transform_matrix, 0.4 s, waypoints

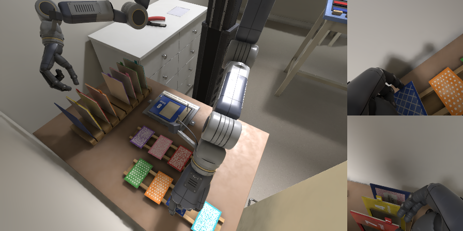R 630 -169 179, -10 58 -81, 99 11 -5, 16, tips 15 31 124, 24 62 125, 7 63 125, -10 40 66, -22 39 59. L 644 340 66, 1 0 -100, -99 -12 -1, 57, tips 16 3 125, 15 -95 126, 6 -43 69, -10 -41 61, -22 -40 55. Base. Camera 742 383 571, -48 -38 -79, -63 77 1
right matrix: -0.060 0.993 -0.103 0.630 0.806 0.109 0.582 -0.169 0.589 -0.048 -0.807 0.179; gripper: 0.016; thumb: 0.015 0.031 0.124; index: 0.024 0.062 0.125; middle: 0.007 0.063 0.125; ring: -0.010 0.040 0.066; little: -0.022 0.039 0.059
left matrix: 0.116 -0.993 0.008 0.644 -0.993 -0.116 -0.004 0.340 0.005 -0.007 -1.000 0.066; gripper: 0.057; thumb: 0.016 0.003 0.125; index: 0.015 -0.095 0.126; middle: 0.006 -0.043 0.069; ring: -0.010 -0.041 0.061; little: -0.022 -0.040 0.055
base: 0.000 0.000 0.000

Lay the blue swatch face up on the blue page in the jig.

right matrix: -0.056 0.993 -0.104 0.629 0.806 0.107 0.582 -0.169 0.589 -0.051 -0.806 0.179; thumb: 0.015 0.032 0.124; middle: 0.007 0.063 0.126; ring: -0.010 0.040 0.065; little: -0.021 0.039 0.058
left matrix: 0.115 -0.993 0.001 0.576 -0.993 -0.115 0.003 0.271 -0.003 -0.002 -1.000 0.098; gripper: 0.042; thumb: 0.015 -0.001 0.126; index: 0.015 -0.090 0.126; ring: -0.010 -0.040 0.062; little: -0.021 -0.040 0.055
